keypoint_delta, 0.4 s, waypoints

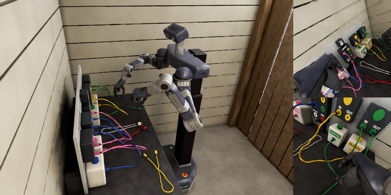R -201 875 1517, 18 96 -20, -92 10 -38, 24, tips 15 27 124, 24 66 126, 6 66 125, -10 40 66, -21 39 60. L -37 627 1011, -17 96 21, 96 22 -20, 12, tips 15 -28 124, 16 -66 125, 6 -44 75, -10 -40 66, -21 -39 59. Base. Camera 1014, 1 51 86, 100 -2 0

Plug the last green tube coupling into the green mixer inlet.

R548539498496504528512497490t500500500i500500500m500500500r500500500l500500500 L500500500495499501504501499t500500500i500500500m500500500r500500499l501500499 B500500500
